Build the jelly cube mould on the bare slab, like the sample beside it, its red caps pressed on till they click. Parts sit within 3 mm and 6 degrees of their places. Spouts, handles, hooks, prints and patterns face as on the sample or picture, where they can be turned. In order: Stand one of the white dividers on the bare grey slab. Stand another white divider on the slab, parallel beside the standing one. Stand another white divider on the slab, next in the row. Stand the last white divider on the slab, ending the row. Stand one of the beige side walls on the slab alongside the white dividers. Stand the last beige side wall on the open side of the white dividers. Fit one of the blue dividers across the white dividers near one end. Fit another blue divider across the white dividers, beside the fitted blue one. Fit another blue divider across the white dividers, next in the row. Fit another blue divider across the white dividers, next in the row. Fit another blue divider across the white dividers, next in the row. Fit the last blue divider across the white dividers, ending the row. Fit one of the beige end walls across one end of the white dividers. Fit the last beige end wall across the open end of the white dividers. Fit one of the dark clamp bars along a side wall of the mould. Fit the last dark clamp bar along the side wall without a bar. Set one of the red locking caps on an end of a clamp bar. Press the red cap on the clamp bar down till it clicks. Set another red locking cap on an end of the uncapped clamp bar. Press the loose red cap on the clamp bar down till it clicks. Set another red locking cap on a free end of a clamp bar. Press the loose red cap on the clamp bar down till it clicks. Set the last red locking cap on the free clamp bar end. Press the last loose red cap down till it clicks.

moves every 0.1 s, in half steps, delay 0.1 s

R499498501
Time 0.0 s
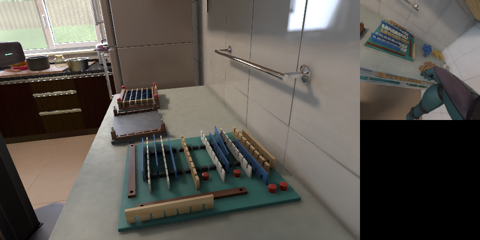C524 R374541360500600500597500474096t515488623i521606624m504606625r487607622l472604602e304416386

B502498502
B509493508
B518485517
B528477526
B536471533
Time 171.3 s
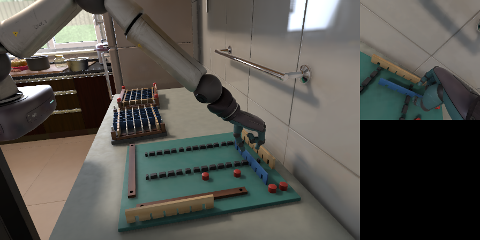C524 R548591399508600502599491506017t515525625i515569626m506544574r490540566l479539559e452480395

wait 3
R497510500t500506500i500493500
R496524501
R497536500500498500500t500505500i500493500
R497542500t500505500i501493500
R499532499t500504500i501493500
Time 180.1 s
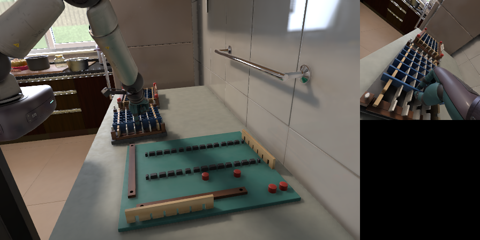C524 R448594469498600506488494599000t515537624i517552626m506544566r491540560l480539556e450477382

hold
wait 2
R499500499t501506498i501494498l500500501
Rt500501500i500499500l500500501
Rt500498500i500502500l501500500
R499496499t500497500i500504500l500500499
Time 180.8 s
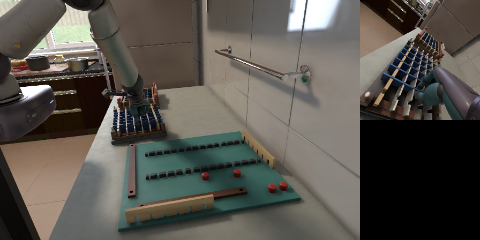C524 R448595469498600506488494599000t515537624i516552626m506544566r491540560l480539557e450478382

R499478499t500494500i499508500m500500501r500500501l501500500
R500454497t500485500i498518500m500500502r500500502l500500501
R508422494500504500500t500490500i499515500m500501504l500500502
R522402485500510500500m500501504r500500502
R555412472500524500500m500501503r499500502l500500502
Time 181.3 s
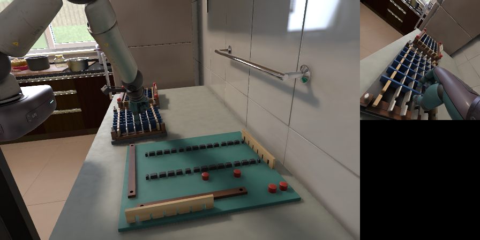C524 R448590469498600506488494599017t515524625i515568626m506544568r491540562l479539557e448474381

R586438458500538500500m500500502
R609470447500546500500m500500502r500500502
R624490441499552499500r500500502e486486480
R626498439499552499500i500499500
R626500439499554499500m500499501r500501501
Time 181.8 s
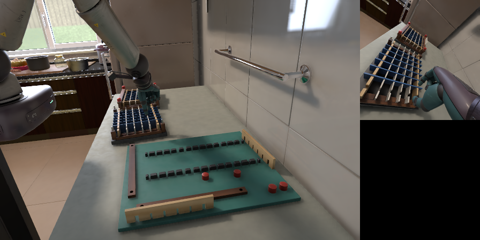C524 R464579462500600506510494599019t515524624i515571626m506545572r490539565l479539559e440464376

R628502437499554499500
R628502437499554499500m500499501
R628502437499554499500
R626502439499554499500m500500501
R626502439500554497500
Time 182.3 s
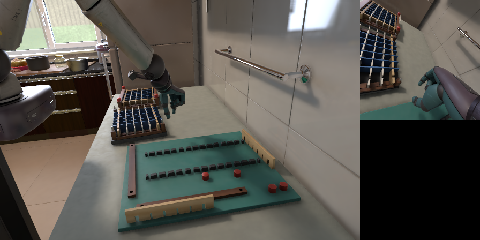C524 R488580450502600505544495590018t515524624i516570626m507544574r490540566l479539559e440464376

R626502439500554497500
R626502439500554497500
R626502439500554497500
R628502440500554497500
R628502440501554496500
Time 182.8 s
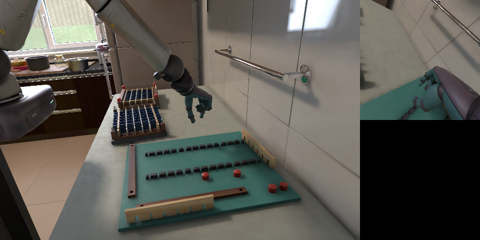C524 R513581438504600504573495569018t515524624i516570626m507544574r490540566l479539559e443466381

R628502440501554496500
R625502440501552496500
R624502441501552496500
R618504444501550496500
R608510449501546496500
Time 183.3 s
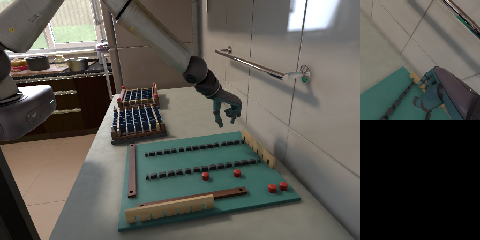C524 R537582427506600503592493539018t515524624i516570626m507544574r490540566l479539559e448471396

R595516456501540496500e524578593
R579526465500532497500e521582576
R559534474500526497500e522582558
R538538484e518568534
R521538490
